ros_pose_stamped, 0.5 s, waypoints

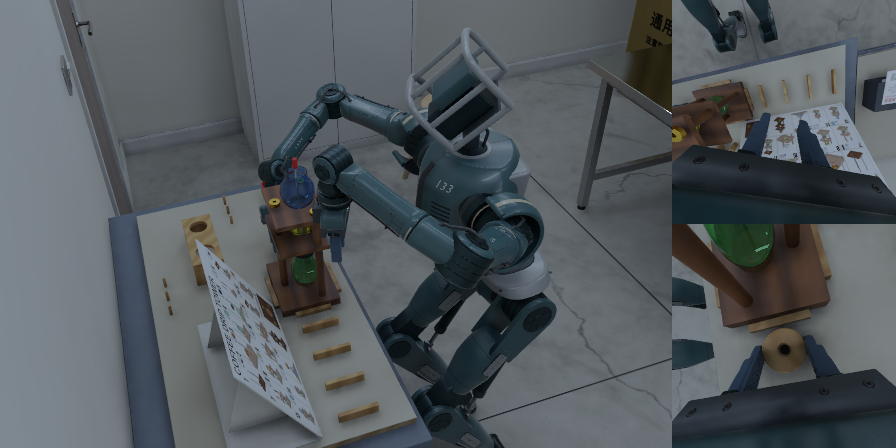R 454 -207 43, 1 50 -87, 100 -2 0, 56. L 421 190 332, 0 0 -100, 41 91 0, 38. Base. Camera 717 1250 1252, -21 -76 -61, -95 30 -5
right_pose: {position: {x: 0.4541, y: -0.2071, z: 0.0430}, orientation: {x: -0.691, y: -0.676, z: -0.183, w: 0.181}}
right_gripper: {position: 0.0564}
left_pose: {position: {x: 0.4214, y: 0.1897, z: 0.3321}, orientation: {x: 0.211, y: 0.978, z: -0.001, w: 0.000}}
left_gripper: {position: 0.0381}
base: {forward: 0.0000, left: 0.0000, turn_left: 0.000}

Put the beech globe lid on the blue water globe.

right_pose: {position: {x: 0.4320, y: -0.2072, z: 0.2433}, orientation: {x: -0.749, y: -0.611, z: -0.199, w: 0.162}}
right_gripper: {position: 0.0540}
left_pose: {position: {x: 0.4213, y: 0.1898, z: 0.3321}, orientation: {x: 0.211, y: 0.978, z: -0.001, w: 0.001}}
base: {forward: 0.0001, left: 0.0001, turn_left: 0.000}
